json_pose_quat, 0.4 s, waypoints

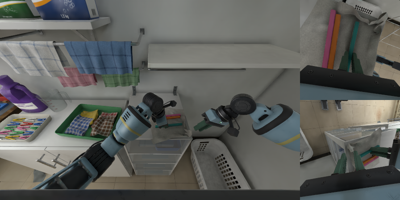R 424 -246 949, 3 49 -87, -12 87 48, 22. L 477 -90 899, 5 -38 -93, -99 -11 -1, 11. Base. Head 0 43. Camera 152 0 1397, 73 0 -68, 0 -100 0
{"right": {"position": [0.424, -0.246, 0.949], "rotation": [0.030, -0.054, 0.966, 0.250], "gripper": 0.022}, "left": {"position": [0.477, -0.090, 0.899], "rotation": [0.126, 0.731, -0.654, 0.147], "gripper": 0.011}, "base": [0.000, 0.000, 0.000], "head": [0.001, 0.749]}

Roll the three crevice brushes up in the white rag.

{"right": {"position": [0.428, -0.239, 0.945], "rotation": [0.003, -0.003, 0.976, 0.216]}, "left": {"gripper": 0.007}, "head": [-0.002, 0.748]}
